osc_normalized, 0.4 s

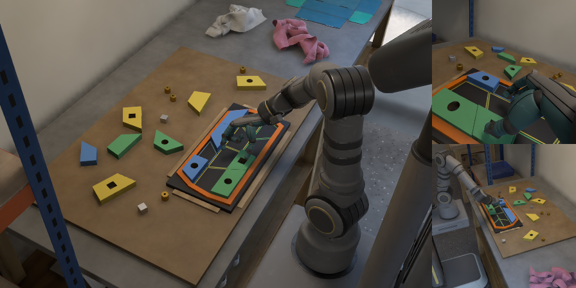R 356 -123 914, 0 51 -86, 100 1 0, 36, tips 12 6 105, 12 73 105, 5 36 62. Base. Camera -35 696 1798, 35 -64 -69, -87 -49 1

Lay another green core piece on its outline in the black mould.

[0.503, 0.128, 0.043, -0.137, 0.007, -0.028, 0.10, 0.000, 0.000, 0.000, 0.000, 0.000, 0.000, 0.000, 0.000, 0.000, 0.000, 0.000, 0.000]
